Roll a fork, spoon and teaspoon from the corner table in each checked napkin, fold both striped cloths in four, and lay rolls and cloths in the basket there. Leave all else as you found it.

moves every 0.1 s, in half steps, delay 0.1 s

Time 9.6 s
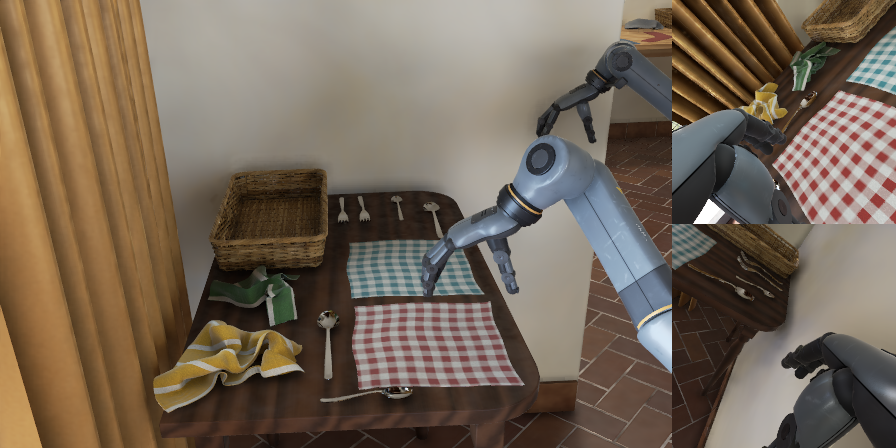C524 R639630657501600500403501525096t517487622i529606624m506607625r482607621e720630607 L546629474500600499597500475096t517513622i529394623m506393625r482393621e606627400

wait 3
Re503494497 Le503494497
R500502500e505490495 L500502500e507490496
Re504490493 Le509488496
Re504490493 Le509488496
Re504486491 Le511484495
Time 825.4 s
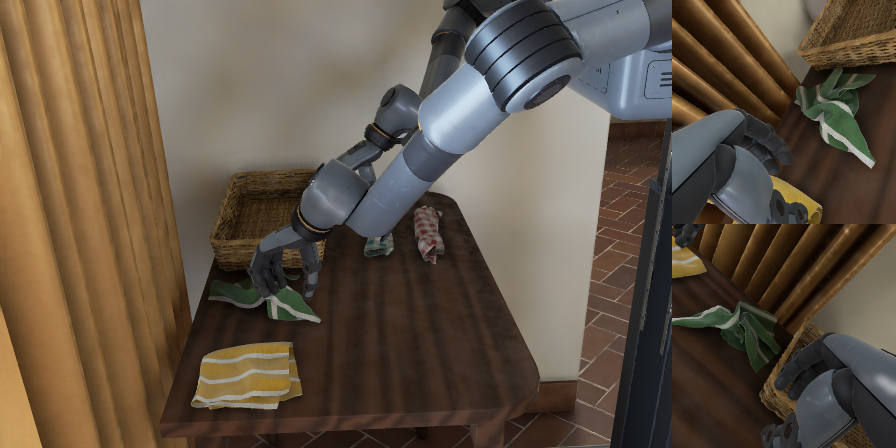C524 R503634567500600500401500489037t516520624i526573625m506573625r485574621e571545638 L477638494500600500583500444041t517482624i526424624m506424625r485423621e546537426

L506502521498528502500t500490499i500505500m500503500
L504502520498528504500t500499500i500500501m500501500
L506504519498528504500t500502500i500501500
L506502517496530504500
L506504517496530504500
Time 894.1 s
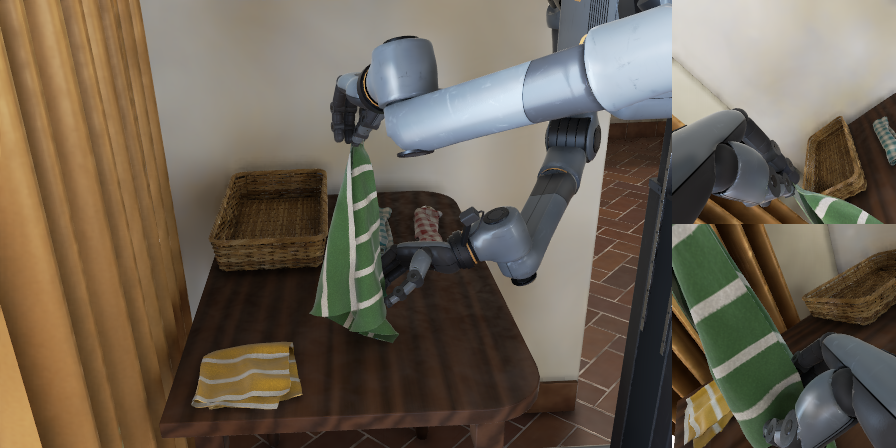C524 R514643496434553447437500578027t517525624i525569625m506569625r485569621e612603571 L505575494475588541522546414000t514455624i524449625m506450626r487453621e583526396

hold
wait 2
R502502502t500505500i500495500m500494500r500495500
R503502506
R503502506500498500500t500505500i499494500m500494500r500495500
R501502506t500505500i499494500m500494500r500495500
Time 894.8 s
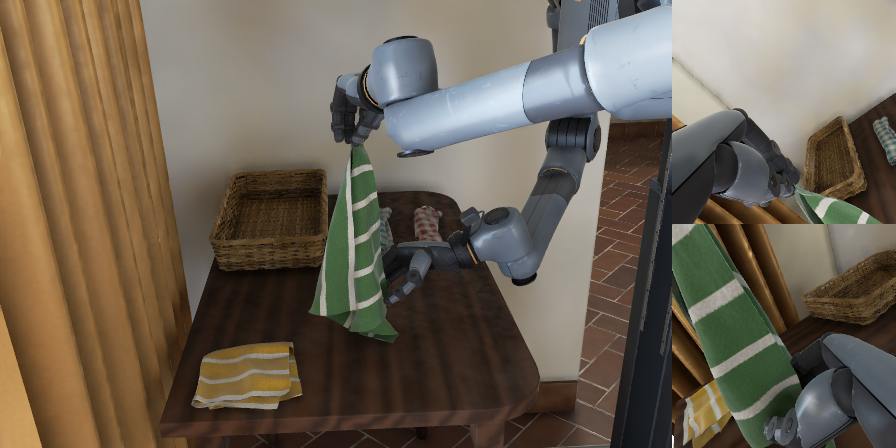C524 R514644496434553447437500578019t517529624i525565625m506564625r486566621e612603571 L505575494475588541522546414000t514455624i524449625m506450626r487453621e583526396

R501502506500498500500t500504500i499494500m500494500r500495500
R503502506t500505500i499494500m500494500r500495500
R503502506500498500500t500505500i499494500m500494500r500495500
Rt500505500i499494500m500494500r500495500
R501502506500498500500t500505500i499493500m500494500r500495500
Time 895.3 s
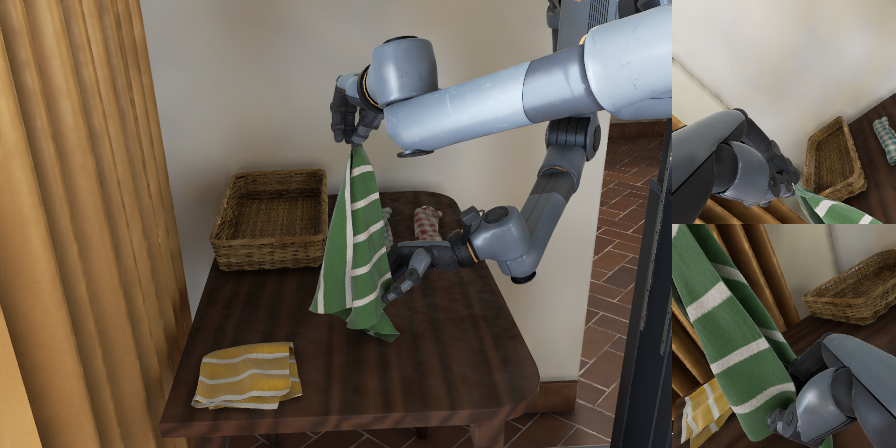C524 R515644498435553445435500576004t517536624i524556625m506555625r486558621e613603574 L505575494475588541522546414000t514455624i524449625m506450626r487453621e583526396

R503500506t500505500i499493499m500494500r500495500
R502500504t500507499m500495499r500495500
R500500500t500509497i499493498m500495498r501494500
Rt502522492i499486495m500492495
Rt504532485i498480491m500489493
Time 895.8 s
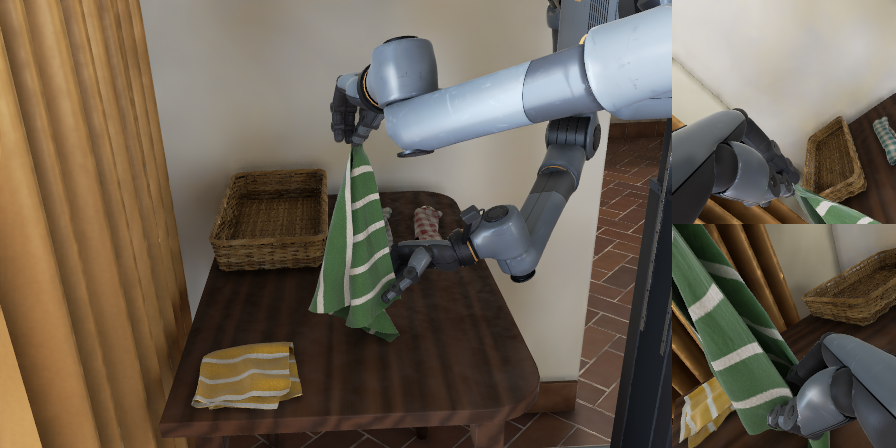C524 R515644499436553445435500576000t517537625i524551625m506551626r487549621e613603575 L505575494475588541522546414000t514455624i524449625m506450626r487453621e583526396

Rt505535483i498480490m500488493
hold
hold
hold
hold
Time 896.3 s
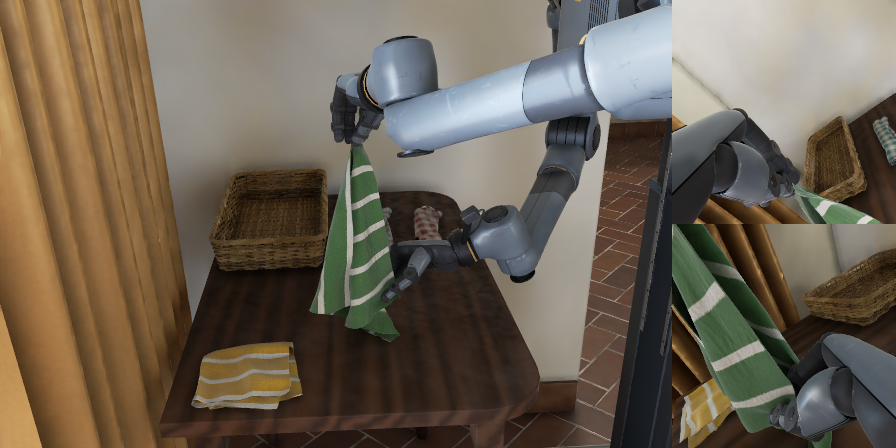C524 R515644498436553445435500576000t517539624i524551625m506551626r487548621e613603575 L505575494475588541522546414000t514455624i524449625m506450626r487453621e583526396

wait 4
R498492520506488501500e498500534 L502504496
R496484539514478502500e501498562 L503508492500502500500
R495478547516476502500e504494566 L503510492
R495478547516476502500 L503510492498502500500
R495478543516474502500 L505510489498504500500
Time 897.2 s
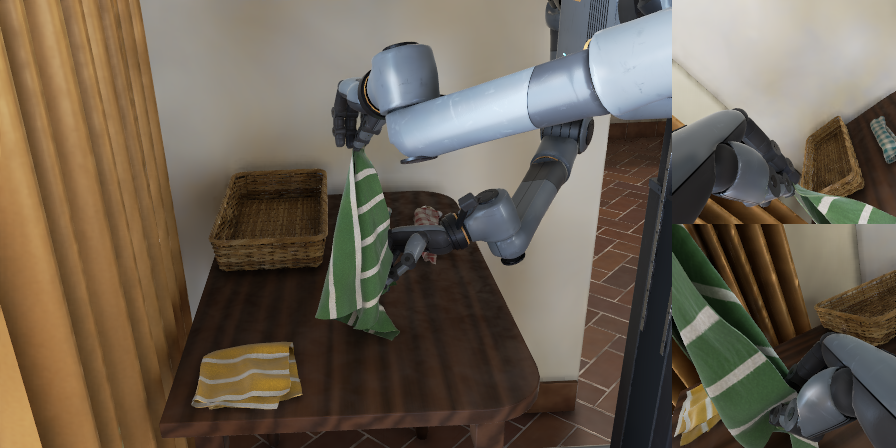C524 R514641506444558441424492565000t517539624i524551625m506551626r487548621e613603585 L505577492476588541521546414000t514455624i524449625m506450626r487453621e584527396

R495476541516474502500 L505510489
R494474539516476502500 L505510489500504500500
R494474539517478504500 L505510491
R494474539517478508500 L503510492500502500500
R496472537519480512500 L505510491500504500500
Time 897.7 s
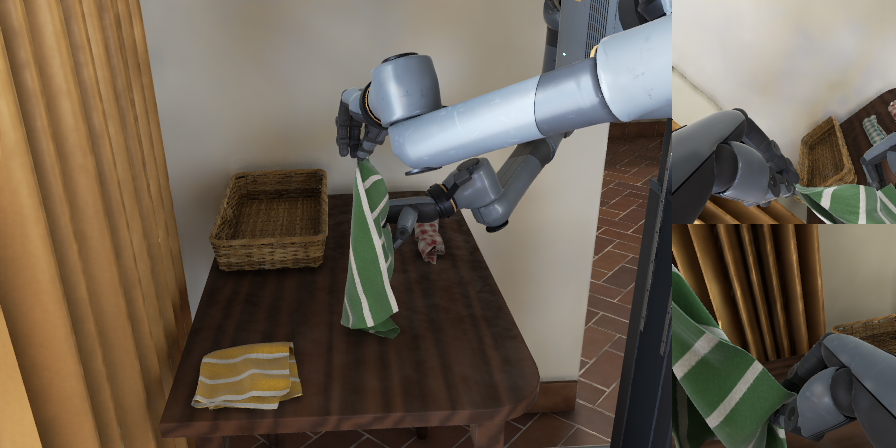C524 R513634517456566440412481543000t516540624i524551625m506552626r487548621e612599602 L507580489477588541518545413000t514455624i524449625m506450626r487453621e585527395

R496472537520482514500e484472556 L505510489498504500500
R494472537518482514500 L505510489
R494470535518480514500 L505510489500502500500
R496470533520480514500 L505508489500504500500
R497468530520480514500 L505508489
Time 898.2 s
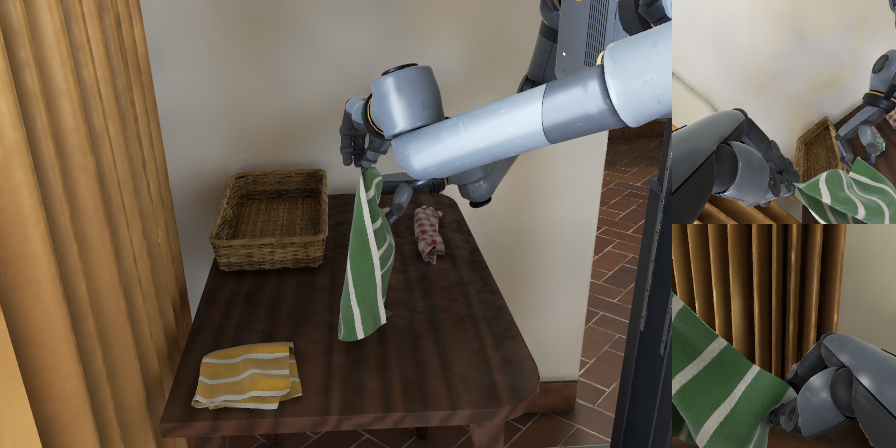C524 R512626528458572445410462519000t516540624i524550625m506552626r487548621e608589620 L508583486478588541515545412000t514455624i524449625m506450626r487453621e587528395

R499468530518482514500 L507510491498504500500
R501466528516484514500t505532485 L509510491
R501464526516486516500 L507508491500504500500
R503462526512486519500e502466532 L507508491500504498500
R503462526510488519500 L509510491500504498500
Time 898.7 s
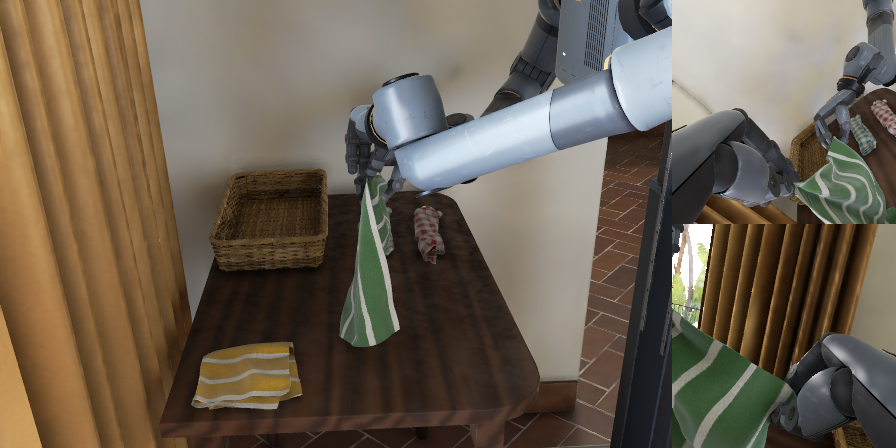C524 R512616536455574450415447498000t516540624i524550625m506552626r487548621e607579630 L510585484480589541512544411000t514455624i524449625m506450626r487453621e588528395

R505460524510490519500 L509510491500504500500
R505458522510490521500 L509508491500504500500
R504458518510488521500 L511506493498504498500
R504458516510488521500 L511506495498504498500
R504458514506490519500e501468522 L512504497500504500500
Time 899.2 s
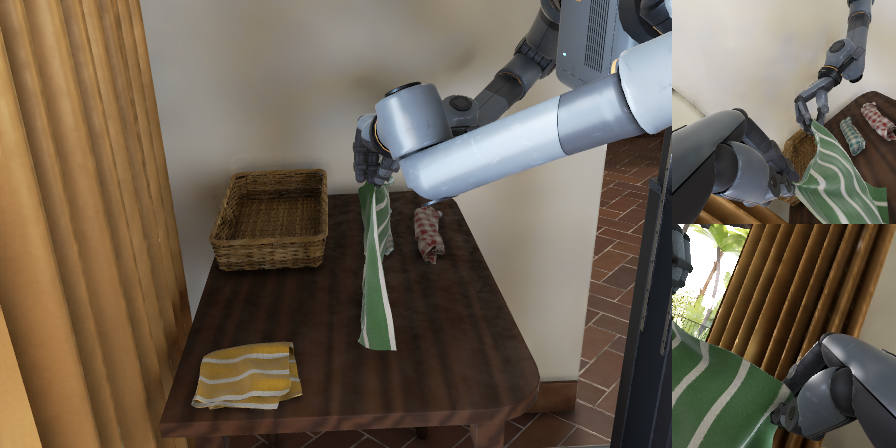C524 R513606541447570452426434485000t515540624i524550624m506552626r487548621e610573635 L513587482482589541509543410000t514455624i524449625m506450626r487453621e589528394

R505458511506492519500 L512504497500504500500
R509458507504492520500 L514504496
R513456505502492520500 L514504496500504500500
R516456502502492520500 L514502496500504500500
R516458500502494520500 L514502496
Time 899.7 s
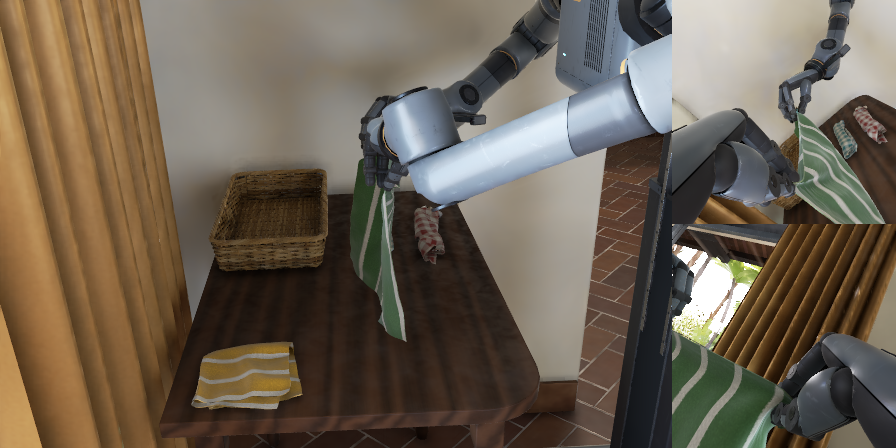C524 R515594544438561450442422477000t515540624i524549624m506552626r487548621e610563641 L516588481483589542506543410000t515455624i524449625m506450626r487453621e591527394

R510476499501496512500 L510500499500502500500
R504492500 L504500500
hold
hold
hold
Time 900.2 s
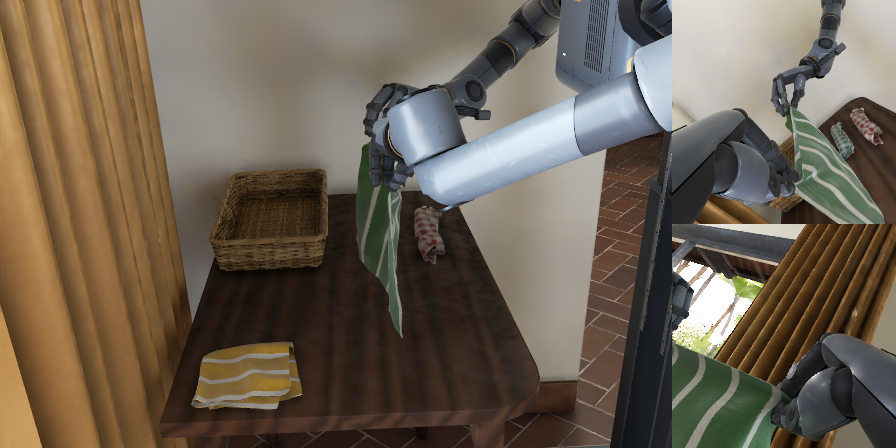C524 R517589544435557449448418475000t515540624i524549624m506552626r487548621e609558643 L518589481484589542505543410000t515455624i524449625m506450626r487453621e592526394

hold
hold
hold
hold
hold
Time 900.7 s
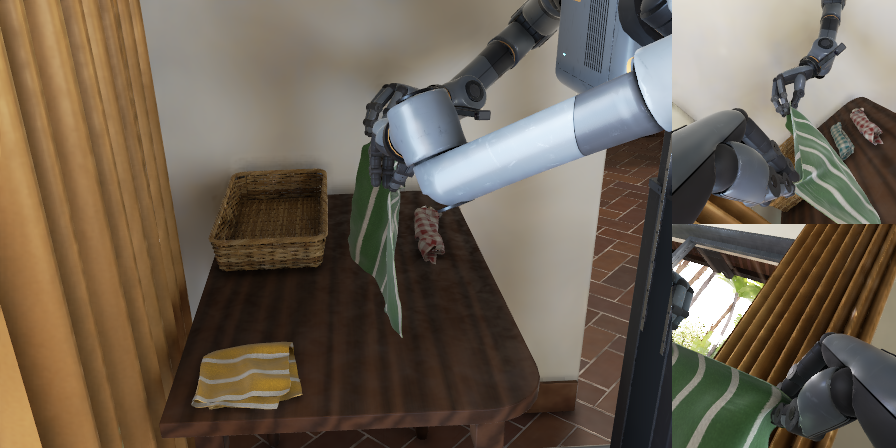C524 R517589544435557449448418475000t515540624i524549624m506552626r487548621e609558643 L518589481484589542505543410000t515455624i524449625m506450626r487453621e592526394

hold
hold
hold
hold
hold
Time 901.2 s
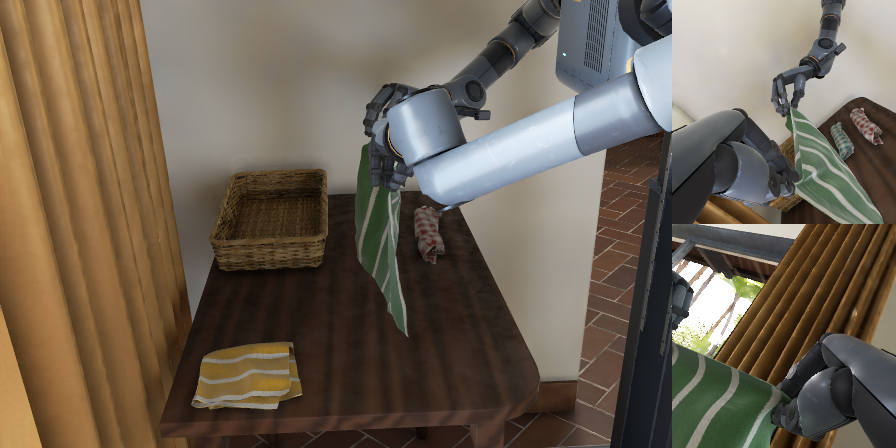C524 R517589544435557449448418475000t515540624i524549624m506552626r487548621e609558643 L518589481484589542505543410000t515455624i524449625m506450626r487453621e592526394

hold
hold
hold
hold
hold
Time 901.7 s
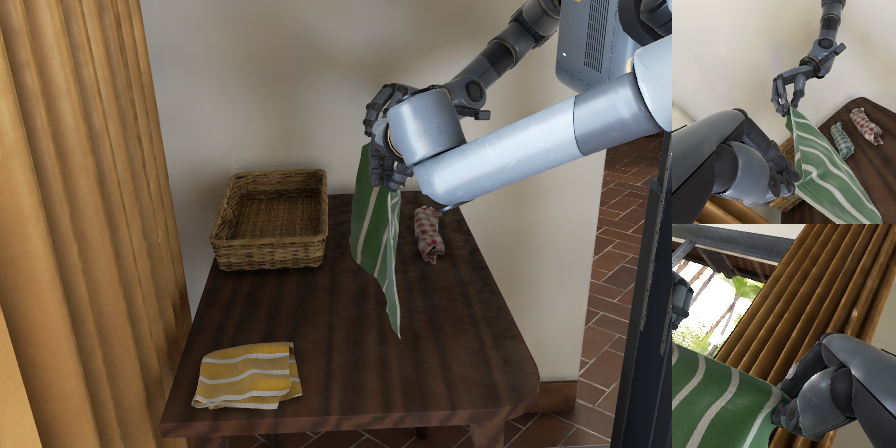C524 R517589544435557449448418475000t515540624i524549624m506552626r487548621e609558643 L518589481484589542505543410000t515455624i524449625m506450626r487453621e592526394

hold
hold
hold
hold
hold
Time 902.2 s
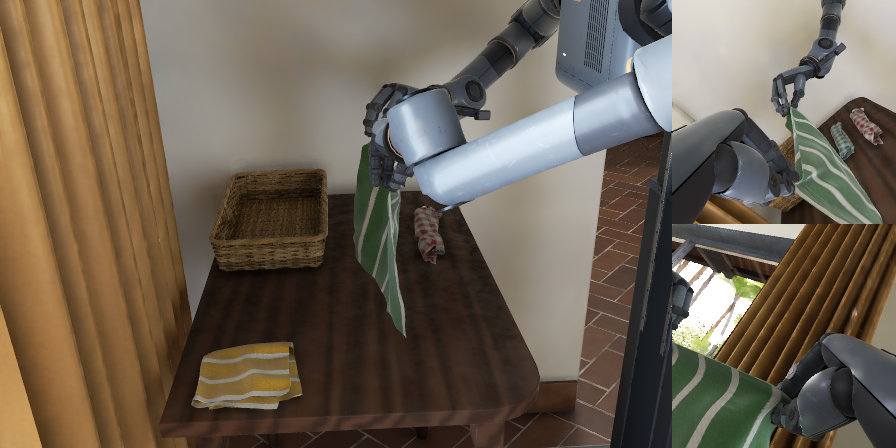C524 R517589544435557449448418475000t515540624i524549624m506552626r487548621e609558643 L518589481484589542505543410000t515455624i524449625m506450626r487453621e592526394

hold
hold
hold
hold
hold
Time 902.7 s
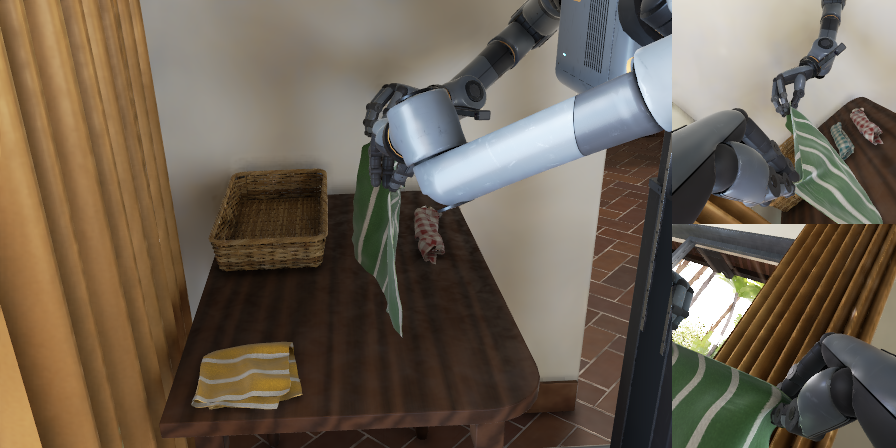C524 R517589544435557449448418475000t515540624i524549624m506552626r487548621e609558643 L518589481484589542505543410000t515455624i524449625m506450626r487453621e592526394

hold
hold
R504500500 L504500500
R520502498498496500500 L518500500
R536502498496492500500 L532500500500500498500
R544504499494492499500 L540500501
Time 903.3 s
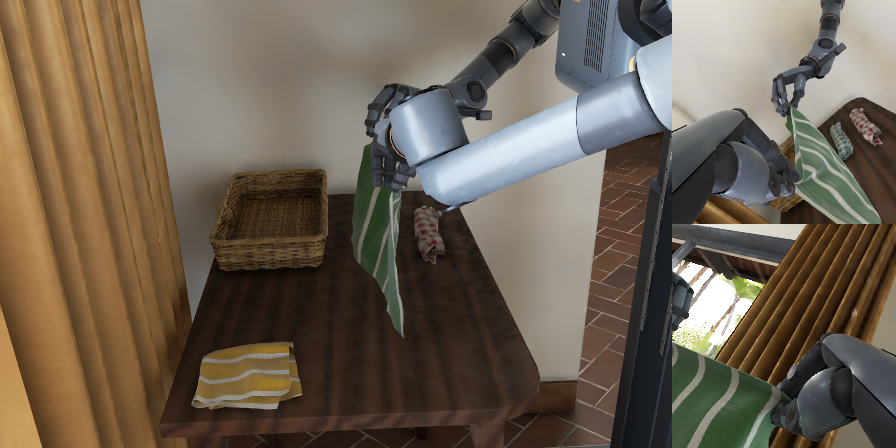C524 R518589544436557448448418475000t515540624i524549624m506552626r487548621e609557644 L519589480484589542505543410000t515455624i524449625m506450626r487453621e593526394

R544506501494492499500 L540500501
R540508501494492499500 L540502501500502498500
R538510500494492499500 L538506500
R540514499494494499500 L540512499
R542520501494494499500 L538518502
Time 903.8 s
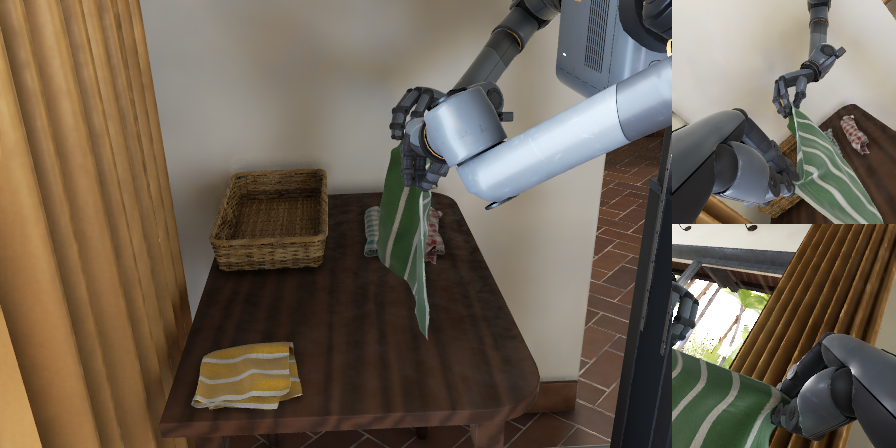C524 R530591543440554441449417476000t515540624i524549624m506552626r487548621e610548646 L530590481486590542505543410000t515455624i524449625m506450626r487453621e600520393

R536524502494496497500 L526520501
R526528501496498496500e486496502 L508520501498500498500
R506528499499506494500e486510498 L486522500496502496500
R484526498505516491500 L468524500496502496500
R467524496509522491500 L462524498496502496500
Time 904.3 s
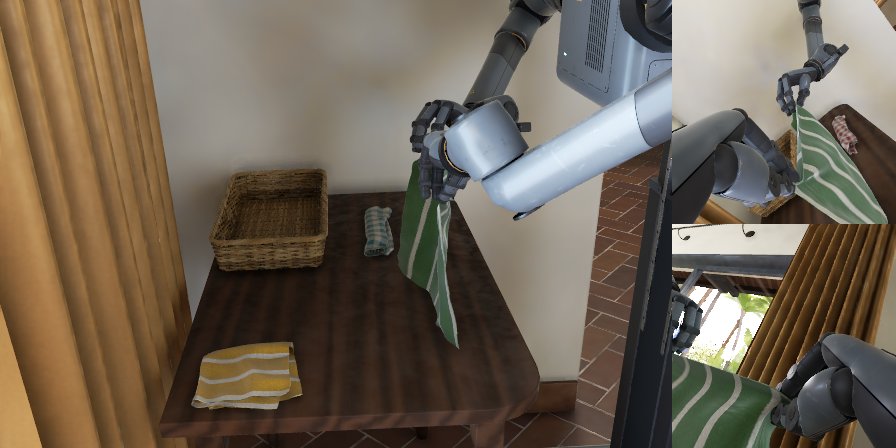C524 R538597543442553438447418479000t515540624i524549624m506552626r487548621e609548647 L535595481487591540505541409000t515455624i524449625m506450626r487453621e600521393

R461524496509522493500 L462522500494502497500
R461522496509522493500 L464520500
R462522498509520491500 L466522500496500498500
R464522498509518489500 L466522500496500500500
R464520498509516489500 L466522500
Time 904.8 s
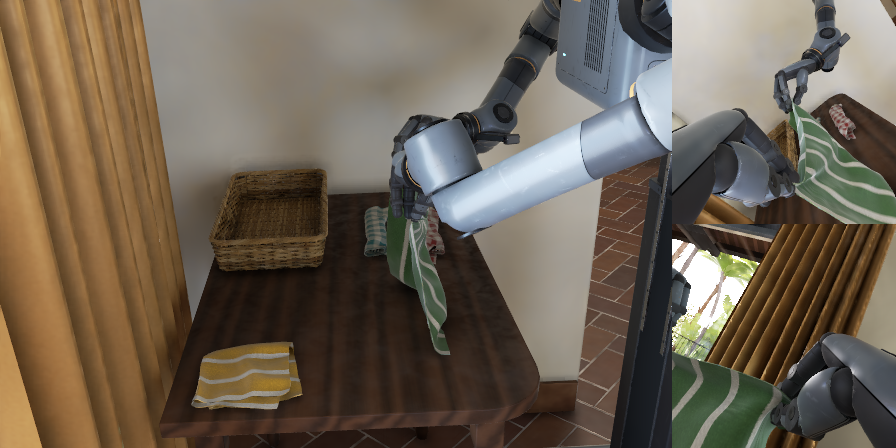C524 R528605543437563455437424484000t515540624i524549624m506552626r487548621e615564641 L525601481490592537505537407000t515455624i524449625m506450626r487453621e591530394

R464520498509516489500 L468522500498500500500
R464520498509514489500 L468522500496500500500
R464520498509514489500 L468522500496500500500e473510509
R464520498511514489500 L470522499496500500500e471512511
R464522498511514489500 L468522500496500500500
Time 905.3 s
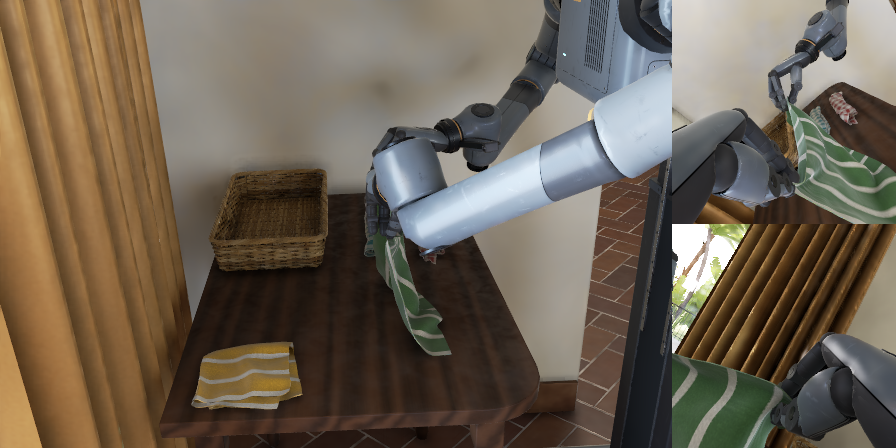C524 R518611543439573469427433488000t515540624i524550625m506553626r487548621e616577632 L515608481489593534505535406000t515455624i524449625m506450626r487453621e584536396

R464522498509512487500 L468524500496500500500
R466522498509510487500 L468522500496500500500
R464522500509508487500 L468522500494500501500
R464524500507508487500 L470524501
R466524500507508487500 L470522501496500500500
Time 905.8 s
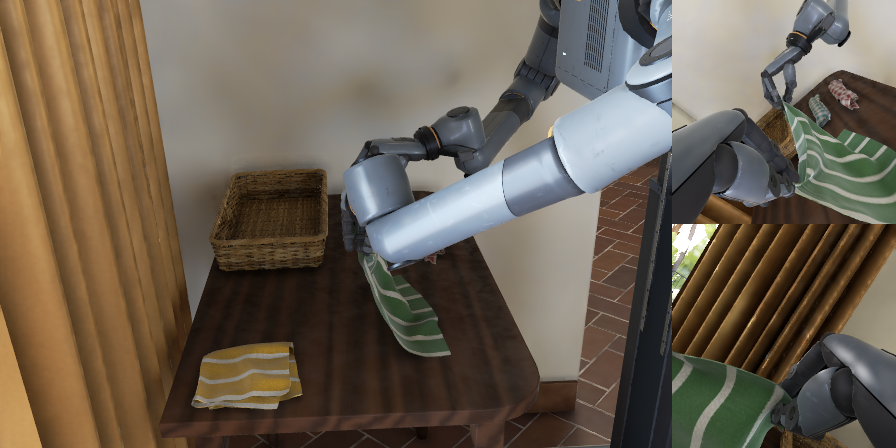C524 R508617543446582481418443491000t515540624i524550625m506553626r487548621e608584625 L506614480489595531505531405000t515455624i524449625m506450626r487453621e576541400

R468524498507508487500 L470524499494500501500
R468522498507508487500 L470522499
R480514498505506491500 L482512500498500500500
hold
hold
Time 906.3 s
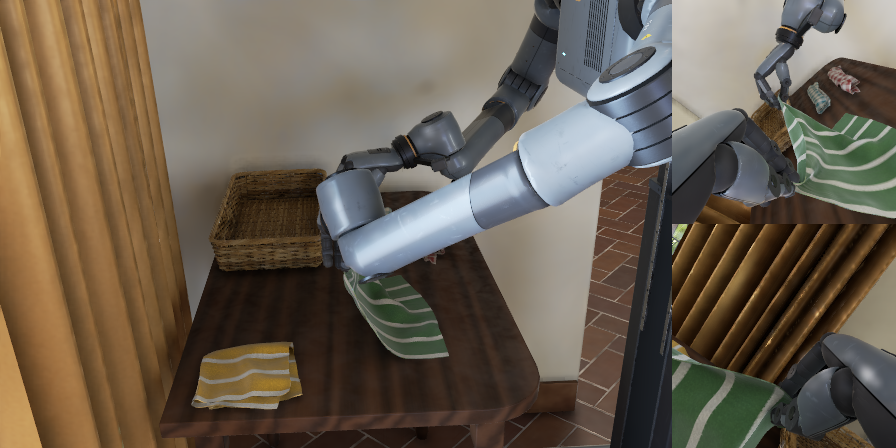C524 R500624543454588490412453493000t515540624i524550625m506553626r487548621e599588620 L499620480490596528505528404000t515455624i524449625m506450626r487453621e570545404

hold
hold
hold
R498500500 L498502498
R498500500 L498502498
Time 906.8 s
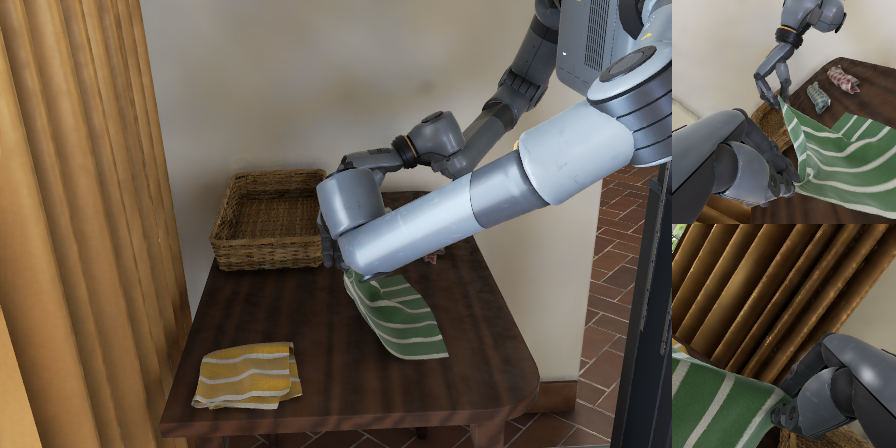C524 R500624543454588490412453494000t515540624i524550625m506553626r487548621e599588620 L499620480489596528505528404000t515455624i524449625m506450626r487453621e570545404

hold
hold
hold
hold
R484506502502502496500e480498498 L490506501498496500500
R470512501503502494500 L478512503498494500500
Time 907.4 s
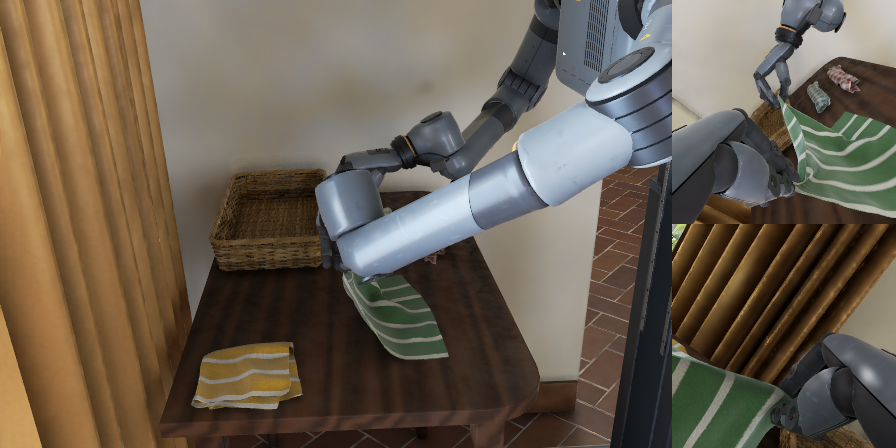C524 R499624543454588490412454494000t515540624i524550625m506553626r487547621e599588620 L499620480489596527505528404000t515455624i524449625m506450626r487453621e570545404

R466514500503502494500 L474516503498494502500
R466516500503502492500 L474518501498494502500
R466514500503502492500 L476516501496494502500
R468514500503502494500 L476514501496492502500
R468514500503502494500 L476514503498492502500
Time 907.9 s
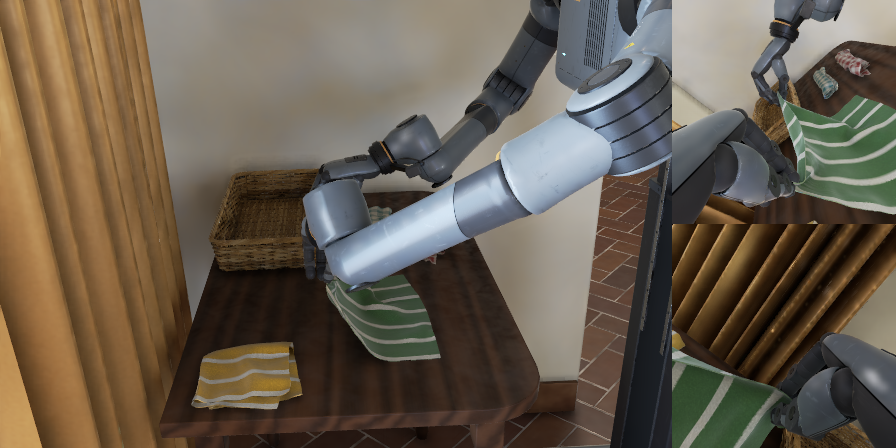C524 R489629543461592494408461494000t515540624i524550625m506553626r487548621e589589616 L491625480486596524512526404000t515455624i524449625m506450626r487453621e566549408

R468514500503502492500 L476516501498494502500
R466514502503502492500 L474516501496494502500
R466514500503502494500e464494488 L474516501496492502500
R468514500503502494500 L476516503498492502500
R470512501503502494500 L478514501498494502500
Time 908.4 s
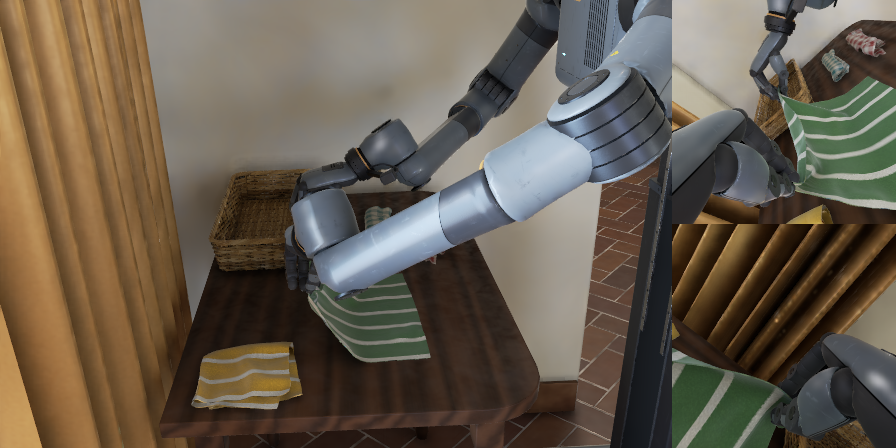C524 R481633543467594497406467495000t515540624i524550625m506553626r487548621e582588613 L484629481483596521517524404000t515455624i524449625m506450626r487453621e563551411

R482506500 L486508502
R494502501502500498500
hold
hold
hold
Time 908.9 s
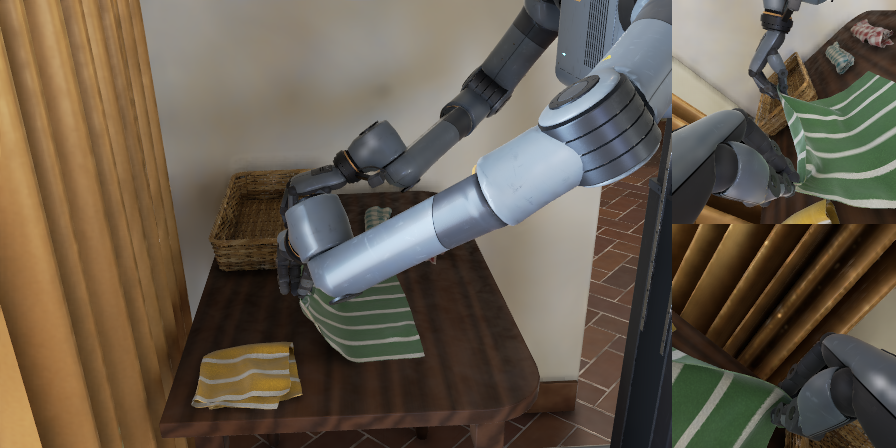C524 R478634543470595499405470495000t515540624i524550625m506553626r487548621e577588611 L482631481482596520519524405000t515455624i524449625m506450626r487453621e562553413

hold
hold
R502500498
hold
hold
hold
